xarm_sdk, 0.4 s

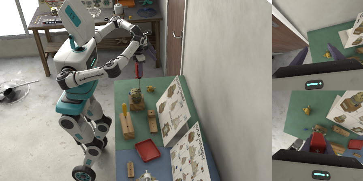R 448 74 282, -1 -1 -100, 52 -85 0, 42. L 524 318 278, 53 8 -85, 16 -99 0, 90. Base. Camera 777 -1526 1456, -17 76 -63, 98 18 -4
right.set_servo_cartesian([447.7, 74.2, 282.0, 179.9, 1.0, 31.4])
right.set_gripper_position(278)
left.set_servo_cartesian([524.5, 317.6, 278.3, 179.9, -32.2, 9.1])
left.set_gripper_position(599)
base.move(0.0, 0.0, 0.0)

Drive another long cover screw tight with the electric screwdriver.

right.set_servo_cartesian([432.6, 70.1, 303.9, 180.4, 0.7, 29.7])
right.set_gripper_position(212)
left.set_servo_cartesian([524.2, 317.3, 278.9, 179.9, -32.3, 9.1])
base.move(0.0, 0.1, 0.0)
